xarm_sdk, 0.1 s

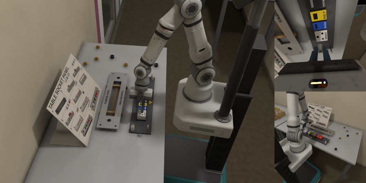R 348 196 92, -1 27 -96, -100 -5 0, 16. Base. Camera 179 1176 1145, 14 -72 -68, -98 -20 1
arm.set_servo_cartesian([347.9, 195.7, 92.4, -179.9, 15.6, -86.9])
arm.set_gripper_position(127)
base.move(0.0, 0.0, 0.0)

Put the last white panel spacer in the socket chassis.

arm.set_servo_cartesian([310.6, 236.9, 90.5, -180.0, 16.1, -78.4])
arm.set_gripper_position(4)
base.move(0.2, 0.0, 0.0)
